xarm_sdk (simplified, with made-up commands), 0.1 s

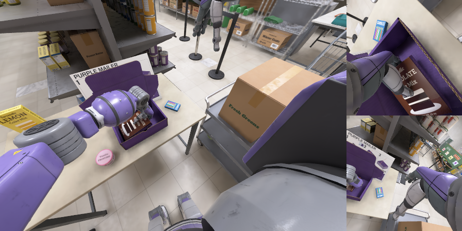R 429 -283 1257, 0 0 -100, 100 0 0, 96, tips 15 -12 123, 21 106 124, 4 106 125, -13 107 122. L 506 -3 846, 9 59 -81, -30 79 54, 66, tips 15 -5 125, 21 -87 125, 4 -84 126, -12 -88 121. Base. Camera 91 -29 1410, 54 -23 -81, -39 -92 0
right.set_servo_cartesian([428.6, -283.4, 1257.1, 179.9, 0.1, 90.1])
right.set_gripper_position(850)
right.move_thumb(14.9, -12.0, 123.1)
right.move_index(21.1, 105.6, 124.2)
right.move_middle(3.9, 106.3, 125.3)
right.move_ring(-12.6, 106.7, 121.6)
left.set_servo_cartesian([505.9, -2.7, 846.4, 146.2, 14.3, -168.5])
left.set_gripper_position(582)
left.move_thumb(15.0, -4.6, 124.7)
left.move_index(21.3, -86.6, 125.3)
left.move_middle(4.2, -84.1, 125.7)
left.move_ring(-12.4, -88.1, 120.9)
base.move(0.0, 0.0, 0.0)

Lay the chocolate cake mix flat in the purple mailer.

right.set_servo_cartesian([428.3, -283.0, 1257.3, 179.9, 0.1, 90.1])
left.set_servo_cartesian([506.0, -7.5, 840.4, 150.9, 14.1, -168.3])
left.set_gripper_position(694)
left.move_thumb(14.9, 1.8, 124.6)
left.move_index(21.5, -94.7, 124.5)
left.move_middle(4.2, -90.4, 125.7)
left.move_ring(-12.1, -91.0, 121.6)
